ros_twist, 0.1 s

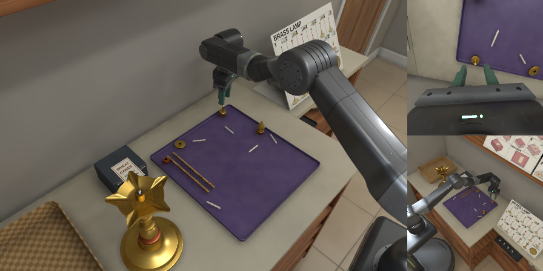R 768 -269 93, 0 0 -100, -21 98 0, 41. Base. Camera 265 489 835, 43 -54 -72, -78 -63 1

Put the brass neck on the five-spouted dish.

twist: {linear: {x: -0.006, y: 0.001, z: -0.055}, angular: {x: 0.00, y: 0.00, z: 0.00}}
gripper: {position: 0.041}
cmd_vel: {linear: {x: 0.000, y: 0.000}, angular: {z: 0.00}}
